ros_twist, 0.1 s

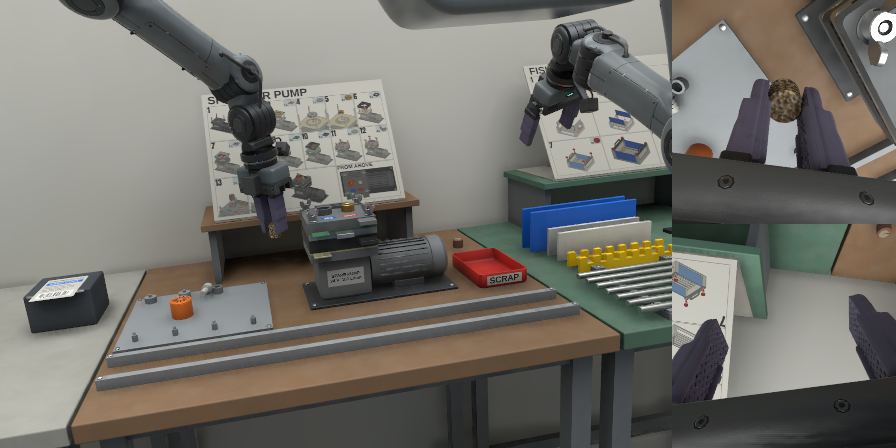R 417 -288 1135, 60 -8 -79, -17 96 -23, 94. L 405 296 1007, 9 -9 -99, -71 -70 0, 24. Base. Camera -669 340 1268, 96 -15 -24, -17 -98 -9

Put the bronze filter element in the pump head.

right_twist: {linear: {x: 0.000, y: 0.000, z: 0.000}, angular: {x: 0.00, y: 0.00, z: 0.00}}
right_gripper: {position: 0.094}
left_twist: {linear: {x: -0.044, y: -0.131, z: 0.184}, angular: {x: 0.00, y: 0.00, z: 0.00}}
left_gripper: {position: 0.020}
cmd_vel: {linear: {x: 0.000, y: 0.000}, angular: {z: 0.00}}
